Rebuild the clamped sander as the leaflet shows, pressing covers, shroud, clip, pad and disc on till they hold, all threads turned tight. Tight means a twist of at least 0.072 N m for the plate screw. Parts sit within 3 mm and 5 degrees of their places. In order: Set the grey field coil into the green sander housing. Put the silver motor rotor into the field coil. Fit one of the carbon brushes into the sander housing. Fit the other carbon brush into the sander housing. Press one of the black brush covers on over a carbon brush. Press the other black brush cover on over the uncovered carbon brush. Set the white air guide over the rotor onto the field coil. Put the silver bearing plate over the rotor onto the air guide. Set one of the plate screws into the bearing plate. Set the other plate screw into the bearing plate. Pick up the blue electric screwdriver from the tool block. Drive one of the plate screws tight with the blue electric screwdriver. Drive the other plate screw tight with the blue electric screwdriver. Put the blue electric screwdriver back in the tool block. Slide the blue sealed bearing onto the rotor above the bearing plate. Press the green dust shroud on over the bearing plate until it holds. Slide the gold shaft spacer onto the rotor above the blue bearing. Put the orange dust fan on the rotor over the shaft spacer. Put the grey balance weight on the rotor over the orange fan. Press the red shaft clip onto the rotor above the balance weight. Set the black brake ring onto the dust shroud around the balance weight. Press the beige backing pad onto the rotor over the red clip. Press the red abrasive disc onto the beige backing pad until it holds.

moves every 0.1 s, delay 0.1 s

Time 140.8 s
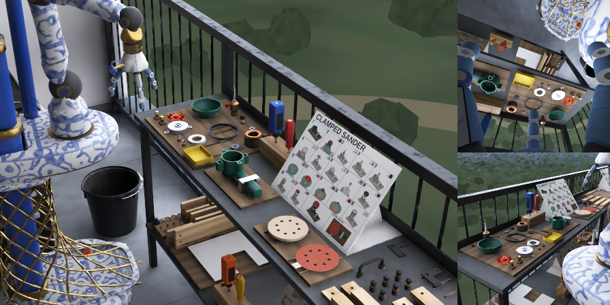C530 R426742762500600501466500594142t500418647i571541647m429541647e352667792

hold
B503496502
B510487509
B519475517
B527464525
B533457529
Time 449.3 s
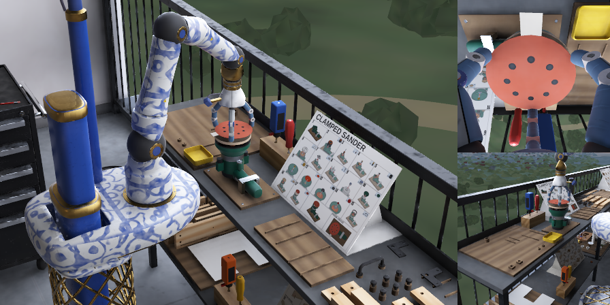C530 R501776769499600501502499600119t500433647i553530647m435535647e460670714

hold
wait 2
R500500499
R501500499
hold
hold
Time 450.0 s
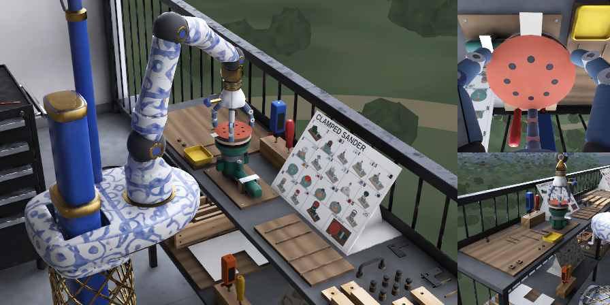C530 R501776769499600501502499600119t500433647i554530647m436535647e460670714

hold
R498501500
R497502501500499500500
R498503501
R499505500
R500507499
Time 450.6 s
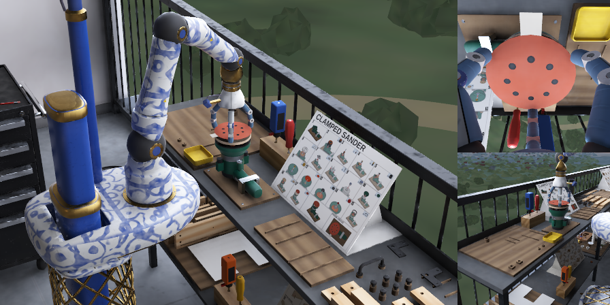C530 R501777769499600501501499600119t500433647i554530647m436535647e460670714

R500507500
R500505500
hold
hold
hold
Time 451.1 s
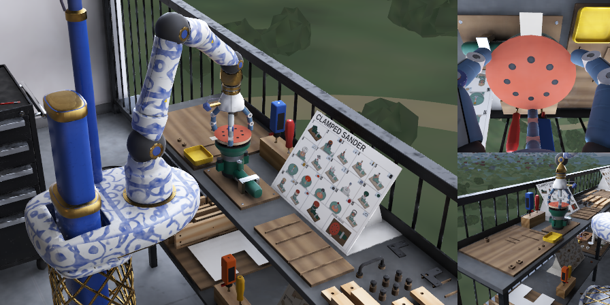C530 R501779769499600501501499600120t500432647i554530647m435535647e461671715

Rt500504500i496497500m504497501
Rt500501500i500500501m500500501
Rt500499500i501501500m499501500
Rt500498500i501501500m499501500
Rt500498500i502501500m498501500
Rt500497500i502501500m498501500
Rt500494500i509505500m496503500
Ri509506500m498503500
Rm500502500
Rm503500500
R500496500m503498500
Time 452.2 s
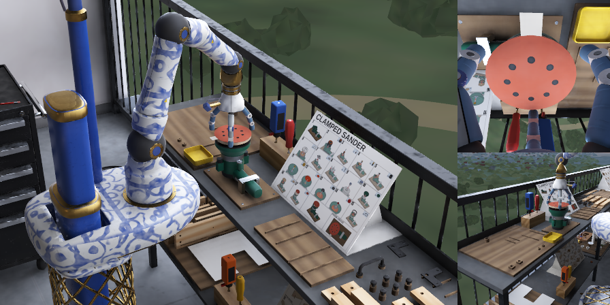C530 R501779769499600501501499600137t500424647i564536647m431540647e461671715

R500490500m503498500
R500488500m501499499
hold
hold
hold
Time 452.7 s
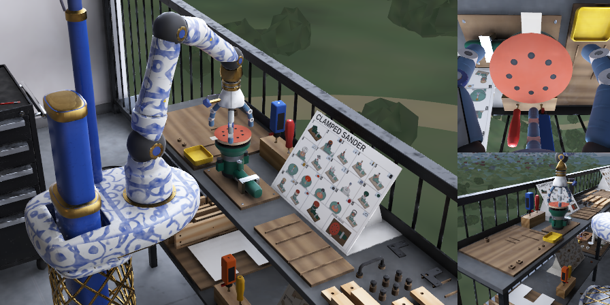C530 R501776769499600501501499600135t500424647i565537647m435537647e459670714

hold
Rt500502500i499500499m503499500
Rt500508499i494497499m508496500
Rt500511500i491495500m511494500
Rt500510500i490494500m510494500
Rt500507500i489494500m510494500
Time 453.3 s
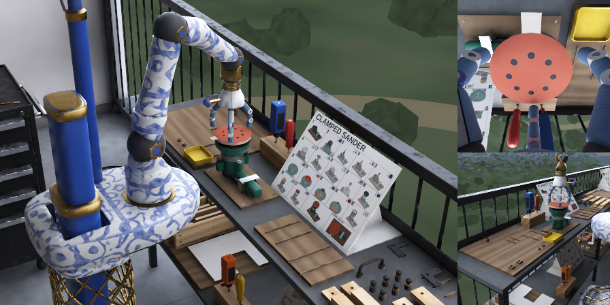C530 R501776769499600501501499600118t500433647i558533647m443533647e459670714

Rt500505500i491495500m505497500
Rt500505500i496498500m505497500
Rt500506500i497498500
Rt500501500i492496500m508495500
Rt500517499i472484495m528484495
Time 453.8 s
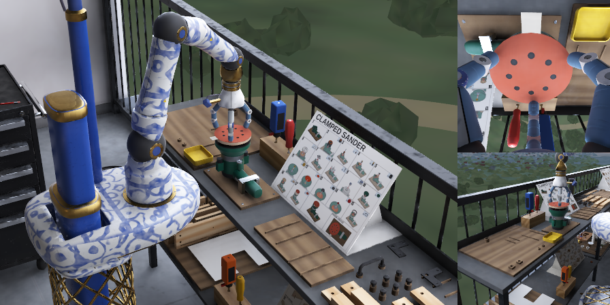C530 R501776769499600501501499600097t500442647i549528647m452528646e459670714

Rt500501500i501500500m499500500
Rt500501500m493504501
Rt500494500i515508501
Ri506504500m494504500
hold
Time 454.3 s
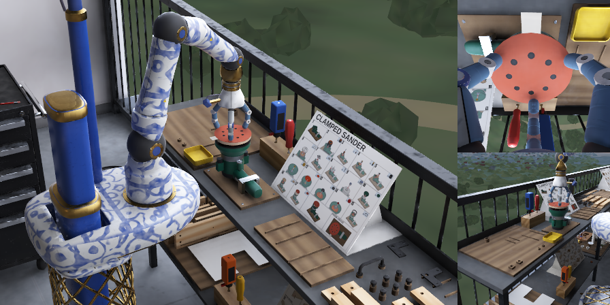C530 R501776769499600501501499600092t500445647i547526647m454526647e459670714

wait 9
R501500500
R503503499
R505506499
R505509499
R502511499
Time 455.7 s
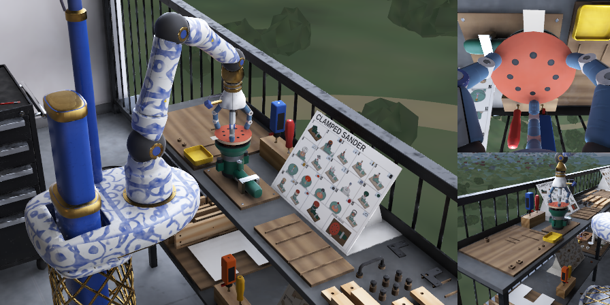C530 R502777769499600501501499600094t500445647i548528646m453528646e460670715

R501511500
R501509500m498499501
R501503500
R501495499t500501501m497499501
R501487499i498500501
